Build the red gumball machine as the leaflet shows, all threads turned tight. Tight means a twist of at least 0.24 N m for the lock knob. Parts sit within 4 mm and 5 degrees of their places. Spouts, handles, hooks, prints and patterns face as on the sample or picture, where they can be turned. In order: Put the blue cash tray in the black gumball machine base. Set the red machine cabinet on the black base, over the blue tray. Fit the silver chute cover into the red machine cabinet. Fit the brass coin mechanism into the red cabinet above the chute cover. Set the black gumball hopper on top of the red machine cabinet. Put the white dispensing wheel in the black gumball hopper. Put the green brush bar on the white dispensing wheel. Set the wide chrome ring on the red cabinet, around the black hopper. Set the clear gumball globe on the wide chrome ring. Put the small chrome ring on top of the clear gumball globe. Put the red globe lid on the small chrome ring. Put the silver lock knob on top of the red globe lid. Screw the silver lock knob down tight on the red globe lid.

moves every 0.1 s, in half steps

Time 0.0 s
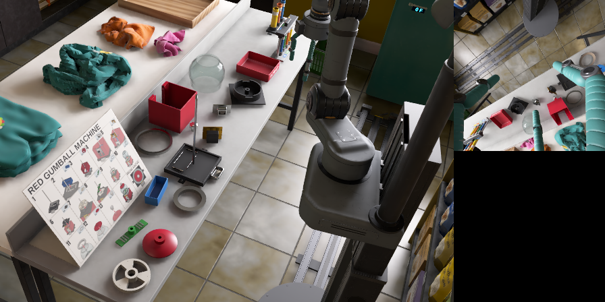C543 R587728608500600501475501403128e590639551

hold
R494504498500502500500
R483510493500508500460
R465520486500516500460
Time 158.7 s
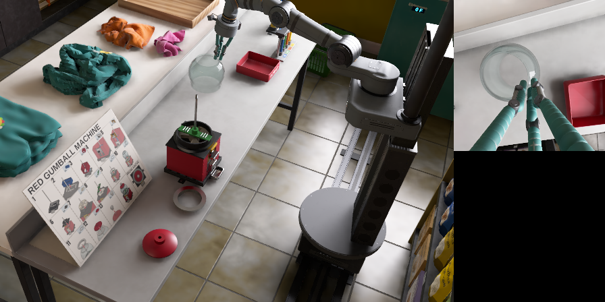C543 R513806742484598507490491599012e573728703

hold
hold
hold
hold
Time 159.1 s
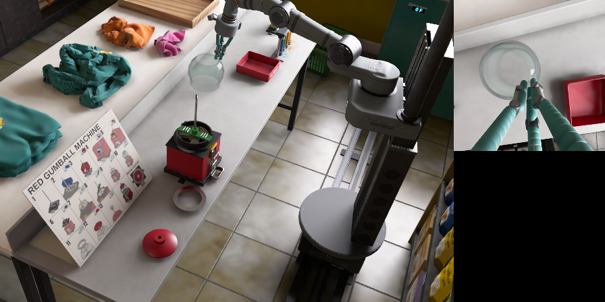C543 R513806742484599507490491599009e573728704

hold
hold
hold
R498490501
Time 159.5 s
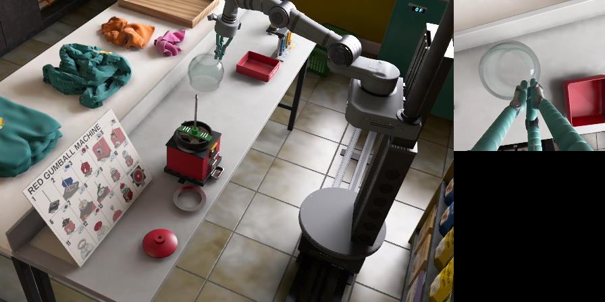C543 R513806742484599507490491599009e573728703

R500476500
R508450494
R519428485500500500500
R534410470
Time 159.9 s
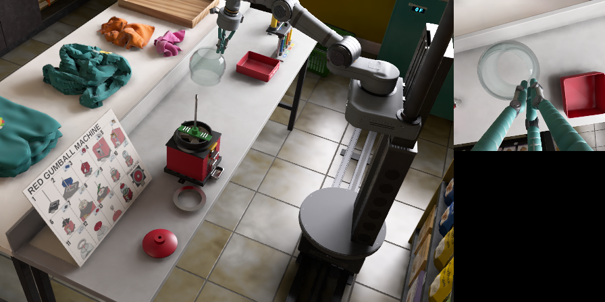C543 R516794740484598507490491599008e575720701

R548404457
R558404450
R563408447
R565410448499500498500
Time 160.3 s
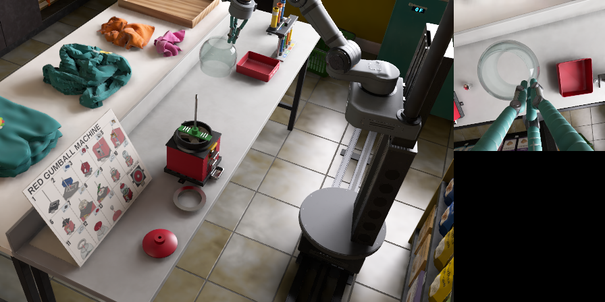C543 R528775730484598508490490599008e584697689

R565412448
R565414446
R568414445499500498500
R568416443
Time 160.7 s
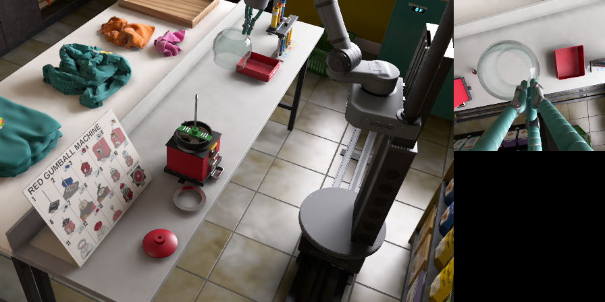C543 R542756719485599508490490599008e597682677

R568416445
R566418444499502498500
R568418445
R568418443
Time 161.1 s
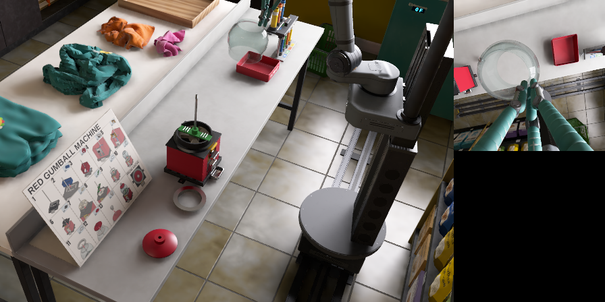C543 R554741709486599508490490599008e610673665

R568418443
R568420443
R566422444499500498500
R558430450
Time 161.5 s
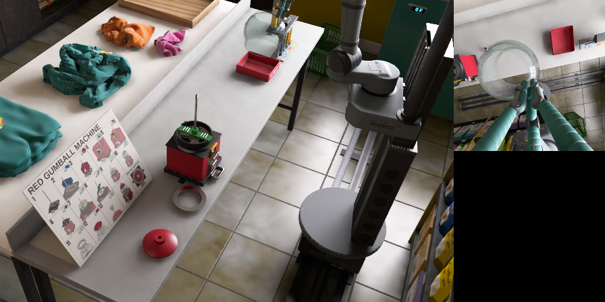C543 R571722695486599508490490599008e623669655

R549444460
R533460472
R519474485
R508488494
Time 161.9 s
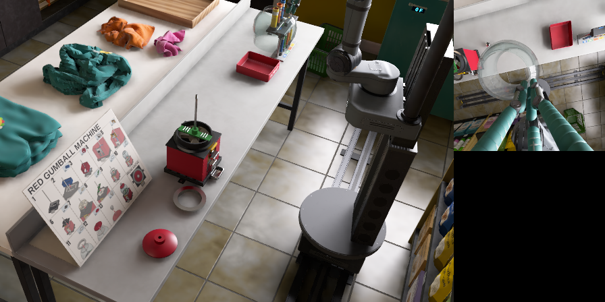C543 R577715690487599508490491599008e628669651

R502496499
hold
hold
R500498500499500502500 B500503500
B501509500
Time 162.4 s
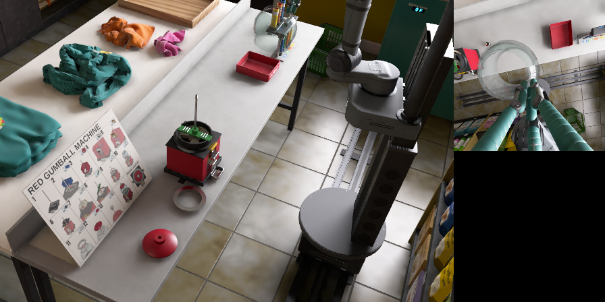C543 R577715690487599508490491599008e628669651

B503519500
B505529500
B507539500
B508546500
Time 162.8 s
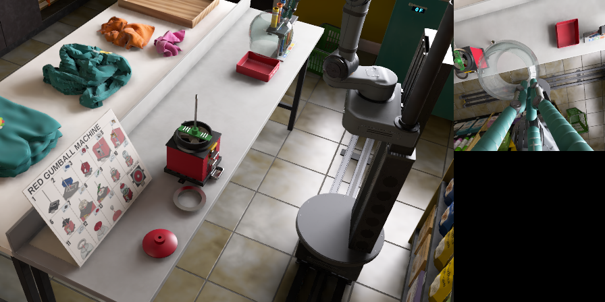C543 R572715677487599508490491599008e623669641

B509553500
B509559500
B510564500
B512567500
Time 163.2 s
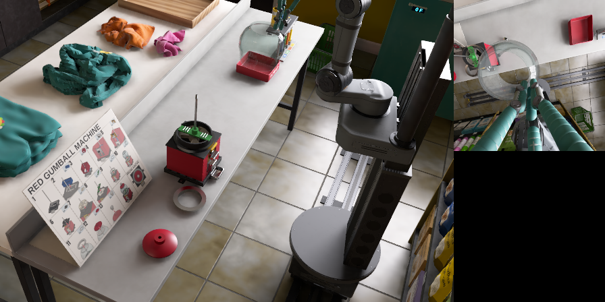C543 R561715653487599508490491599008e613669618

B512568501
B511568501
B510567500
B510564500
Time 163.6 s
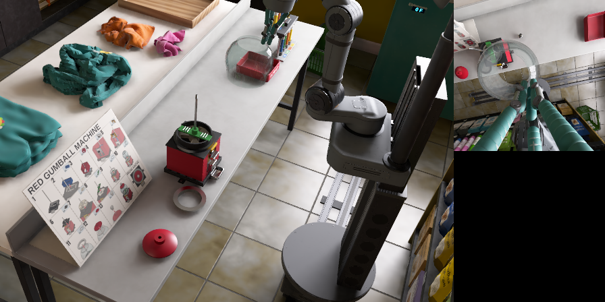C543 R549715626487599508490491599008e601669590

B510559500
B509552500
B508546500
B507538500
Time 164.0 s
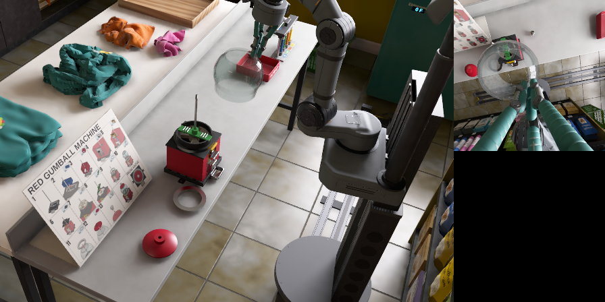C543 R540715605487599508490491599008e591669569

B505529500
B503519500
B501509500
hold
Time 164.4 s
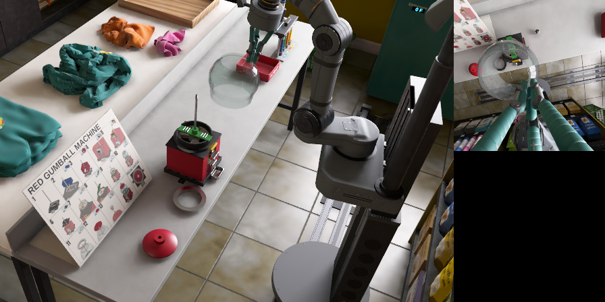C543 R537715599487599508490490599008e588669560

hold
hold
hold
hold
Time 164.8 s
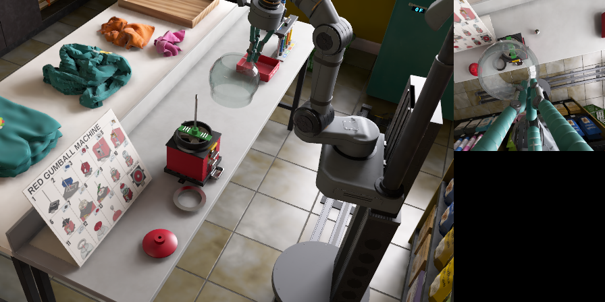C543 R537715599487599508490491599008e588669561

hold
hold
R485496500
R465494500
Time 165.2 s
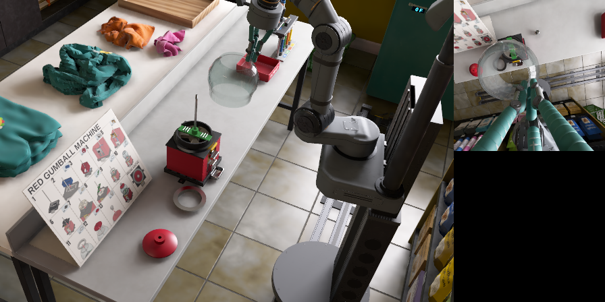C543 R535714599487599508490491599008e587669561

R438494505
R416492511500500500500
R398494516501500498500
R393498517
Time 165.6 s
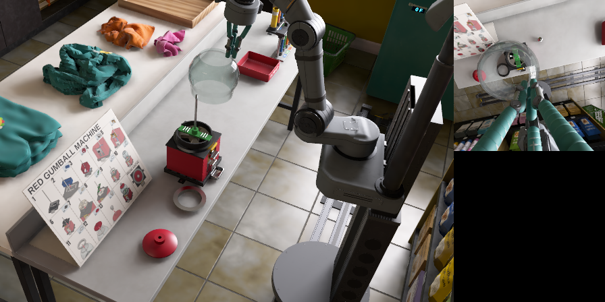C543 R516714601490599509490490599008e571672570

R411514514
R439530510499498502500
R472552504
R492574500
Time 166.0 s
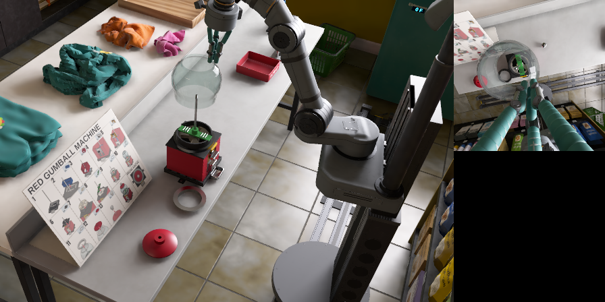C543 R505723603490599508489491599008e558678574

R501596498
R504614499
R504614499
R504602499
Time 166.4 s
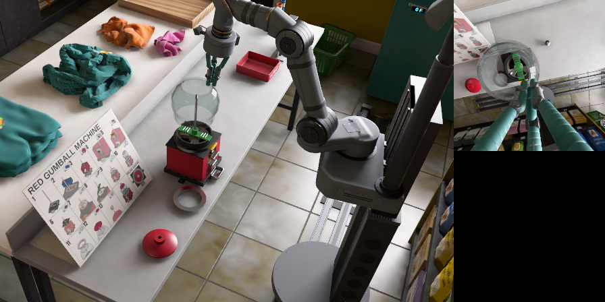C543 R505747603489599508489490599008e563677565

R504574499
R504548499
R502522501
hold
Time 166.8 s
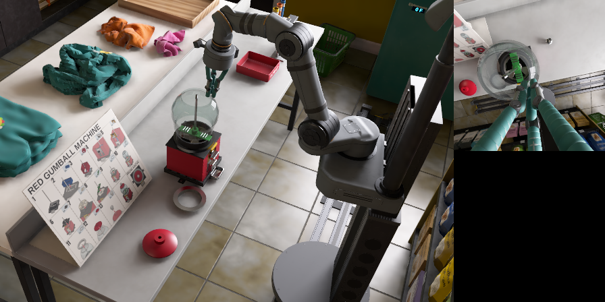C543 R505756603489599508489490599008e562678564

R502500501
hold
hold
R500496500
hold
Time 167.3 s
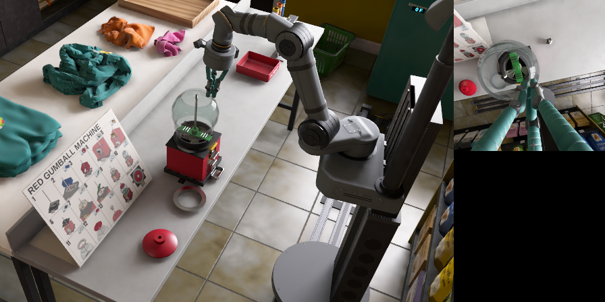C543 R505756603489599508489490599008e563678564

hold
R498506499499500498500
R498514499499500496500
R498518499501500496500
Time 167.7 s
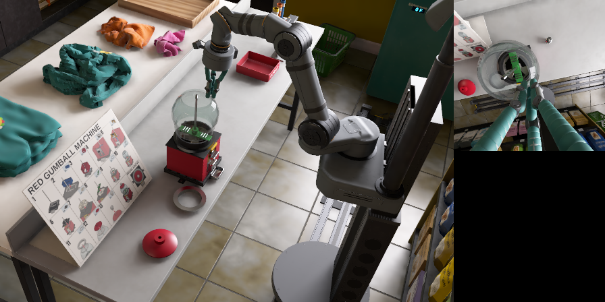C543 R505757603491599508489491599008e561678565

R499518498501500498500
hold
hold
R500498500
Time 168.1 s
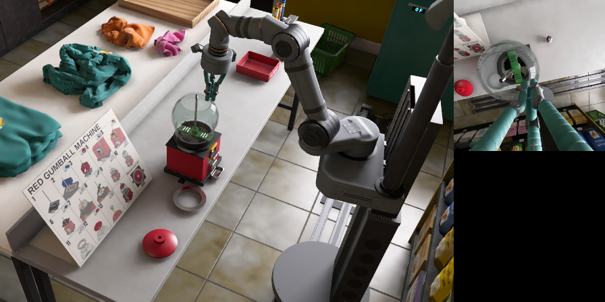C543 R505760602493599509489490599008e560679565

hold
R500500500
R500504500
R500508500
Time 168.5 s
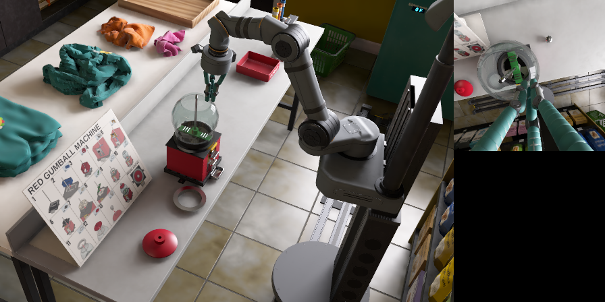C543 R505761603493599509489490599008e560679565

R500508500
R500508500
R502510501
R502510501
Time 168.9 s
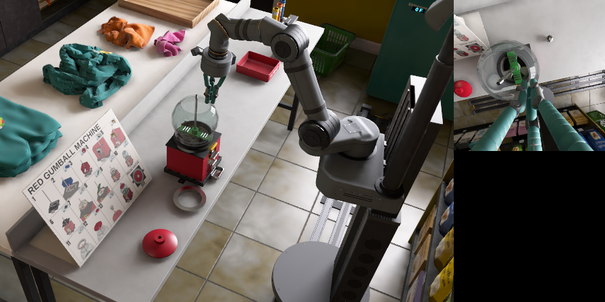C543 R505763603493599509489490599008e560680565

R500508500
R499508498
R501510498
R501510498
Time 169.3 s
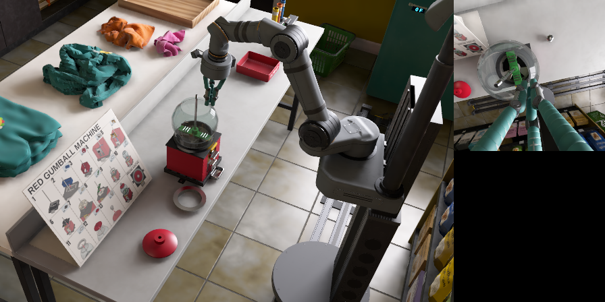C543 R505766602493599509489490599008e559680565

R500508500
R500508500
hold
R500498500
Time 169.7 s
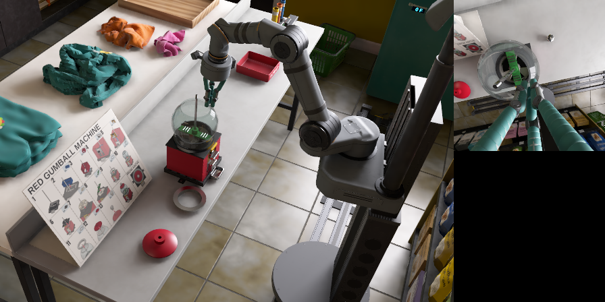C543 R505767602492599509489490599008e559680565

hold
hold
R502498501
hold
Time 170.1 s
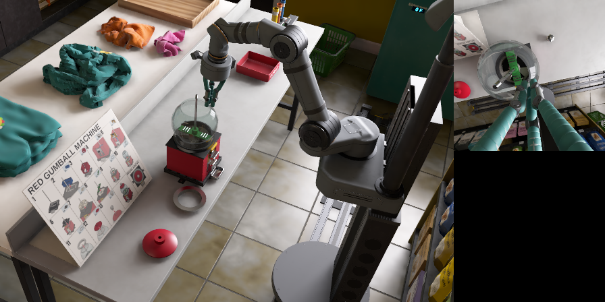C543 R505767602493599509489490599008e559680565

hold
hold
R502500501
R502502501500500500516
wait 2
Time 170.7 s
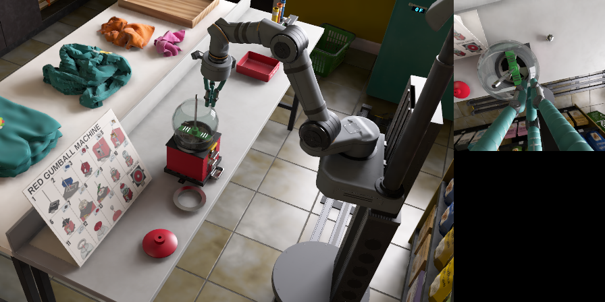C543 R505767603493599509489490599012e559680565

hold
hold
hold
hold
hold
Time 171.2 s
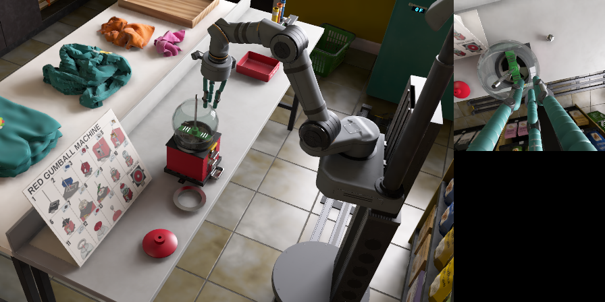C543 R505767603493599509489490599024e559680565

R499486502
R499470502
R502444501
R502422499500498500500
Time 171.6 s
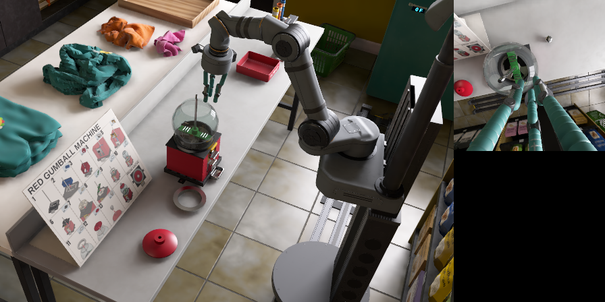C543 R505758603492599509489490599024e560679565

R507412496501490498500
R510418488499478496521
R509444469499466496500
R504474449499458496500
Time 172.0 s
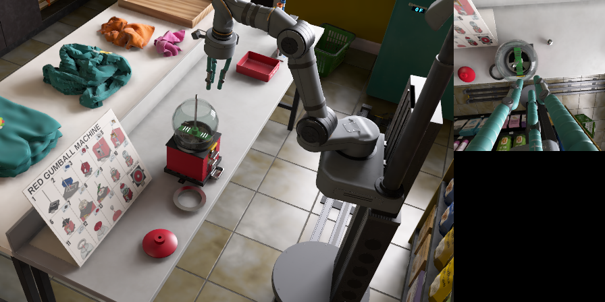C543 R507744599493599508471490595033e563676564

R496508428502446494500
R484534416502438492500
R479552415502432492500
R476560418500430492500
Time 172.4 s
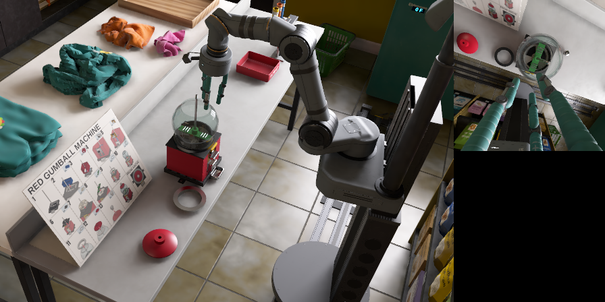C543 R504751581495600507430491571045e564675556

R476566422500430494500
R474568424499430496500
R472572430499430496500
R471576435499430496500
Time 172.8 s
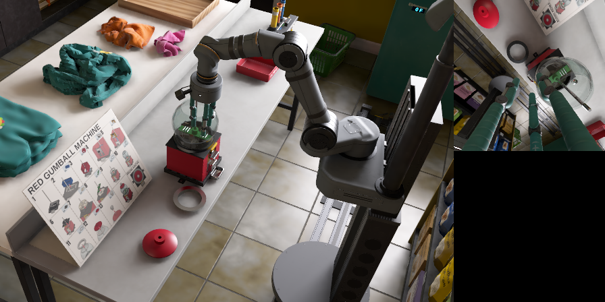C543 R498767565497600505404496526045e558678551

R468582443499430496500
R469586449499430498500
R467588457499432498500
R467590463499432498500
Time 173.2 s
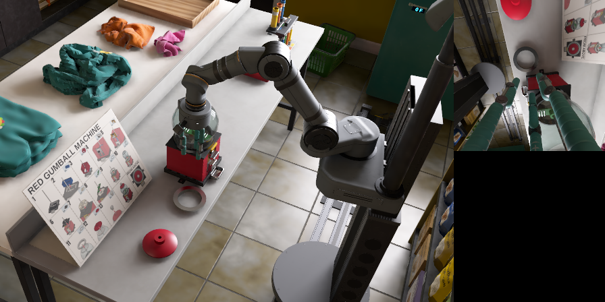C543 R492785554499600503403499475045e547684547

R465594471499430498500
R463596477496430499500
R463596483496430499500
R464596488496432499500
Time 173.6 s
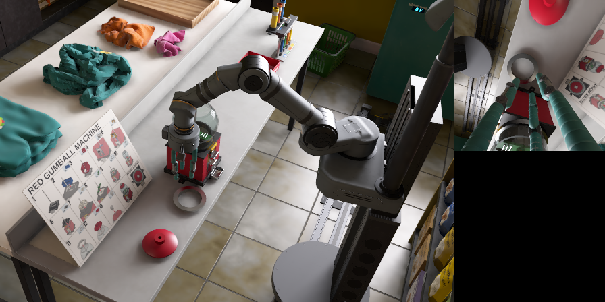C543 R484806549500600502429501430045e534696547

R467586493496438501500
R472574496498448501500
R479552500498464501500
R487532501498478501500
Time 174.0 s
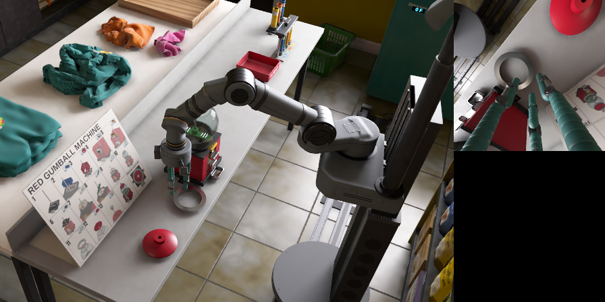C543 R480820548501600500457501410045e526709548

R493512502499490502500
R498502501
hold
hold
hold
